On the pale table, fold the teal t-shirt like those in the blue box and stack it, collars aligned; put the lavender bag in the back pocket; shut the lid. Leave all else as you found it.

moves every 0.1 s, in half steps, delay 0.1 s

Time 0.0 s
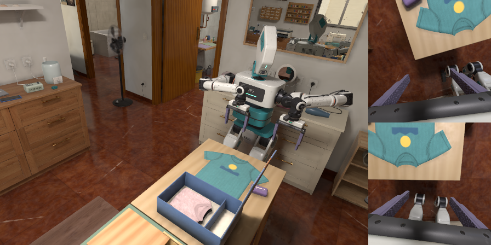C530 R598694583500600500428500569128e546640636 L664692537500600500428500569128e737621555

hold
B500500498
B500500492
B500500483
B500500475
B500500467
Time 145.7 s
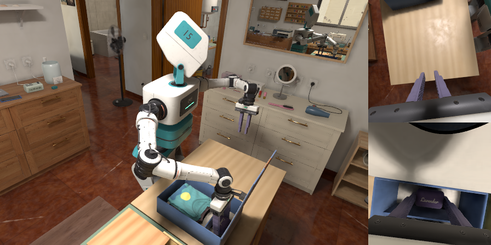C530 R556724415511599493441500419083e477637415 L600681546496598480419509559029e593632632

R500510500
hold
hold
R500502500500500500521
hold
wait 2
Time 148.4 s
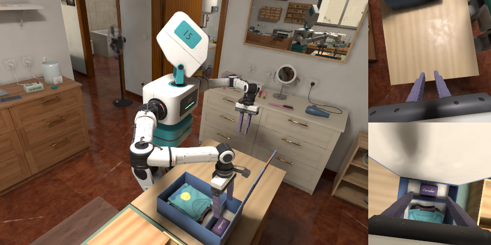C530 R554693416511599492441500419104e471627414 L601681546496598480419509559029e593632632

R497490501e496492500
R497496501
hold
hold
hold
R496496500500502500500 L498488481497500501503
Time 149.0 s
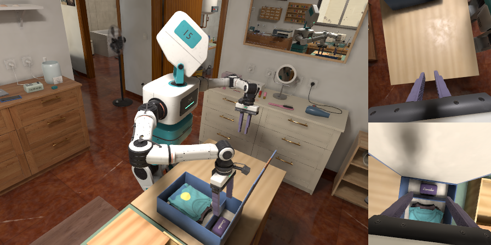C530 R553691416511599492441500419104e471626414 L601681546496598480419509559029e593631632

R489492499500504500500 L497476461495498502500
R486490497500506500500 L498470450494496504500
R486488497500506500500 L497468447491496504500
R483486498501506498500 L496466445488496505500
R479486496501508498500 L496464440488496505503
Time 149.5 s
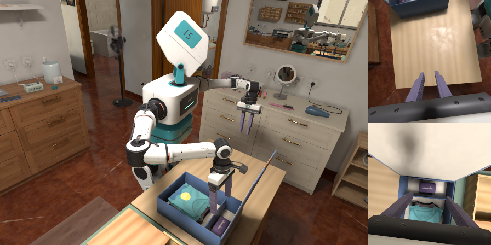C530 R551688416511599491438500421104e468625414 L600675536494597475418510556032e596630624

R478486496502508501500 L496462436488496505500
R479486494502508501500 L496460431488494505500
R477484493501508498500 L496460431487494504500e509484455
R472484493501508498500 L496460428486494506504e507486459
R470484492502510501500 L496460427486494506500e506486452
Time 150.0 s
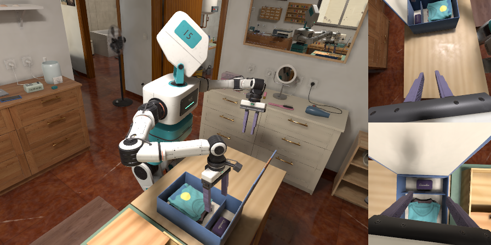C530 R544684414512599491432502427104e460625414 L599663515490592463414511551039e600627609

R472484488502510501500 L495460426486494506500
R470484487501510498500 L495460426486492506500
R466486487501510498500 L495460426483492507504
R465486485502510501500 L495462426483494507500
R466486483502512501500 L497464425483494507500
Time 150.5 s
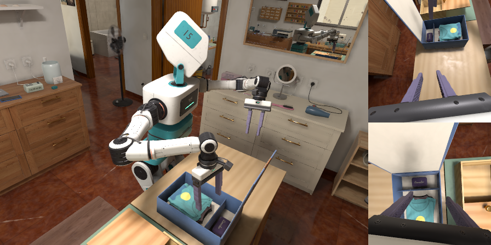C530 R535679411512599492425503434104e452625415 L597652495487586450411512543043e601624595

R465488480502512501500 L496464427483492507500
R463488479501510498500 L494466428484492505504
R463488479501510498500 L496466428484492505500
R464490478502512501500 L495468430483494507500e494492463
R463492475502512501500 L496472433485494508500
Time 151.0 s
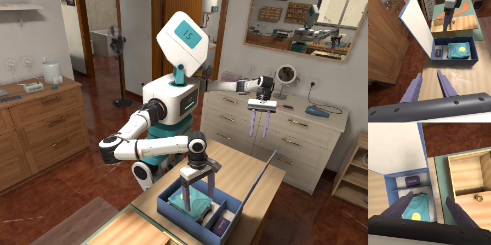C530 R525676405512599492418505443104e444626417 L596642474485576437407511535047e599623583

R463492475501510498500 L496474436485492508504
R462492474501510498500 L493474438483492507500
R462494474502510501500 L494478441483492507500
R464494473502510501500 L496480442484494505500
R465496471500512500500 L496482445486494506504
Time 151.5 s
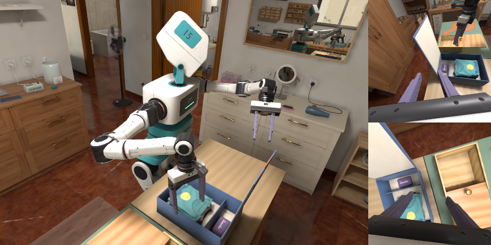C530 R515674399512599492413506451104e437627420 L594636458484566427405509528051e598623575

R463498470500510500500 L496484449486494506500
R465498471501508498500 L496486453486494506500
R467498472501510498500 L496488455486494506500
R469498473500510500500 L496490458488494505503
R471500474500508500500 L495492462488494505500
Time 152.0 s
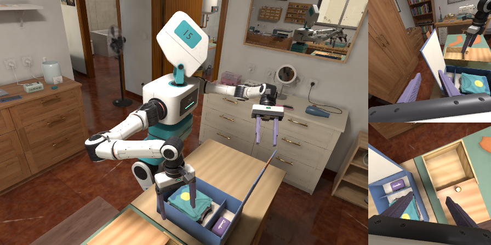C530 R505673390512599492409508460104e430629423 L593631443485554417403506522058e594626566

R474500476500506500500 L496492464488494505500e494504486
R475500479500506500500 L498492468488496505500e495502488
R477500479500506500500 L496494471489496504500e495508488
R480500481500506500500 L496498476492496503500
R483500485 L497496479494496504503
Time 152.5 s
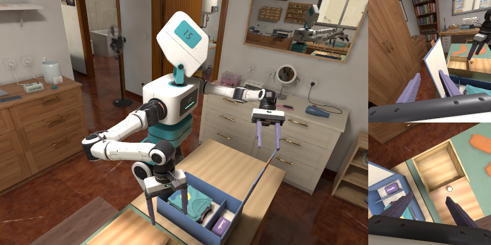C530 R498673384512599491406508465104e428629424 L592629434486545412402503517058e593627563

R490500493500502500500 L499496488
R496500498
hold
hold
hold
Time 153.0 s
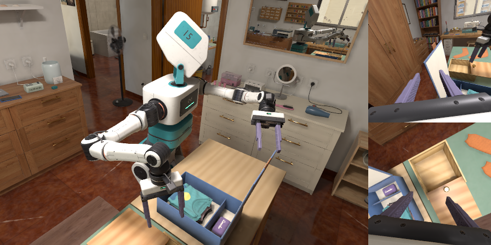C530 R496673382512599491406508467104e427630425 L592629432487543410401502515061e592628561

hold
L499502493500500500497
L499506488500500500496
L497508483
L496510480
L496510476
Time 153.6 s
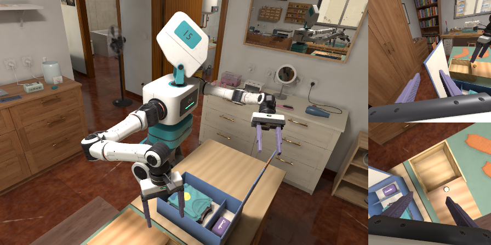C530 R496673382512599491406508467104e427630425 L591631428487543411401502516057e590629558

L497512474498500499496
L496512473
L497512474
L496512476
L497510479500500500497
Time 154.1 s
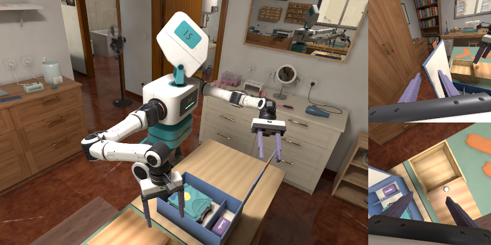C530 R496673382512599491406508467104e427630425 L591633421487542410401503516053e587629553

L497508483
L497506487
hold
L501500498
L502500501500498500480
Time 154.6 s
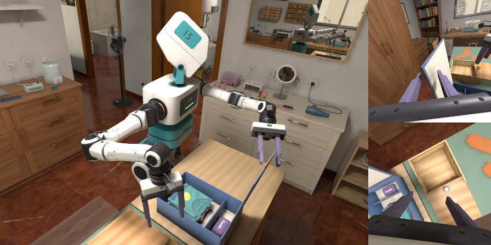C530 R496673382512599491406508467104e427630425 L590635418487542410401503516050e584630549

hold
hold
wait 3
L494498504501502498497
L489498508500504496500
L486496511499506493500
